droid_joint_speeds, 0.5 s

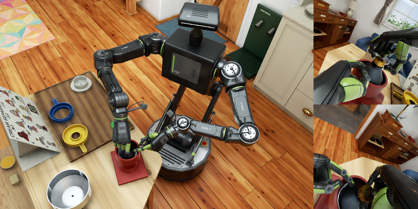R joints 95 26 -90 82 81 -59 21, 584 -32 942, 0 -1 -100, 78 63 -1, 25, tips 16 19 107, 16 74 108, 7 44 74, -10 40 66, -21 39 59. L joints 67 41 -88 118 1 -45 149, 513 -8 905, 28 -86 -42, -96 -29 -3, 0, tips 32 -78 95, 29 -109 122, 6 -40 64, -10 -37 59, -22 -38 54. Torso joints 337. Base. Camera 1061 377 1965, -57 -31 -76, -52 85 3

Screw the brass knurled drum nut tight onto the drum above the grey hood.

[-0.25, -0.34, 0.53, -0.95, 0.84, -0.68, -2.36, 0.74, 0.000, 0.000, 0.000, 0.000, 0.000, 0.000, 0.000, 0.000, 0.000, 0.000, 0.000, 0.000, 0.000, 0.000, 0.000, 0.00, 0.00, 0.00, 0.00, 0.00, 0.00, 0.00, 1.00, 0.000, 0.000, 0.000, 0.002, -0.002, 0.000, 0.000, 0.000, 0.000, 0.000, 0.000, 0.000, 0.000, 0.000, 0.000, 0.000, 0.000, 0.000, 0.000]
